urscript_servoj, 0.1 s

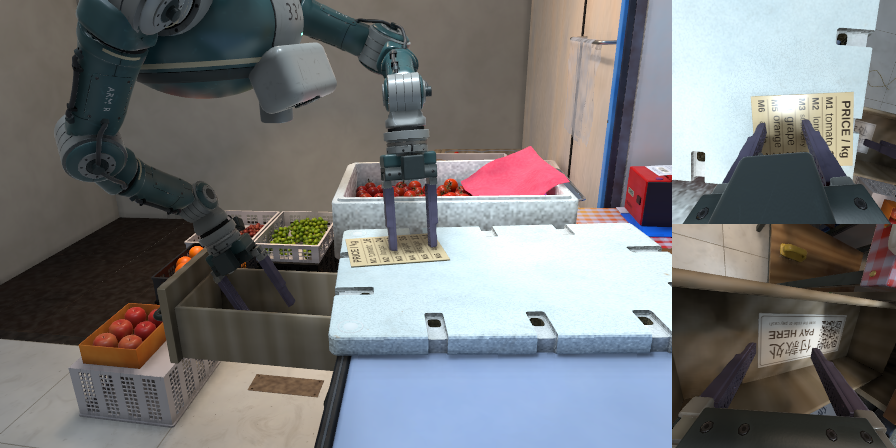R joints -40 -7 -52 73 104 51 -2, 46 19 772, 48 0 -88, 88 0 48, 80. L joints 65 21 -97 98 62 -65 10, 306 5 918, 7 -21 -97, -95 -32 0, 52. Torso joints 676. Camera 375 -784 1237, -22 91 -34, 97 22 -5
servoj([-0.6980, -0.1197, -0.8997, 1.2792, 1.8124, 0.8931, -0.0404]) # right
rq_move(0) # right
servoj([1.1422, 0.3676, -1.6961, 1.7049, 1.0852, -1.1379, 0.1805]) # left
rq_move(90) # left
set_torso([0.676])

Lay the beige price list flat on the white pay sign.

servoj([-0.7898, -0.0700, -0.9535, 1.4442, 1.7232, 0.9535, -0.0525]) # right
servoj([1.1501, 0.3044, -1.7754, 1.8123, 1.0609, -1.2437, 0.2781]) # left
